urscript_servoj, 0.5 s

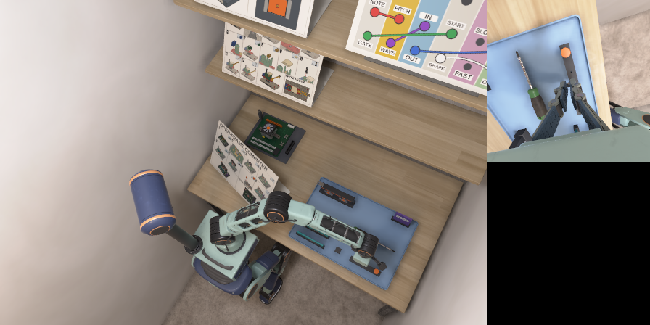R joints 53 43 -26 78 20 62 9, 240 -551 71, 1 -2 -100, -100 1 -1, 8. Torso joints 261. Base. Camera -117 -563 1800, 26 37 -89, 52 -83 -19
servoj([0.9278, 0.7439, -0.4498, 1.3684, 0.3443, 1.0822, 0.1551])
rq_move(240)
set_torso([0.261])
set_base([0.000, 0.000, 0.0000])

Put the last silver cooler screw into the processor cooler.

servoj([0.6158, 0.3855, -0.4835, 1.8335, 0.2839, 0.7850, 0.3508])
rq_move(255)
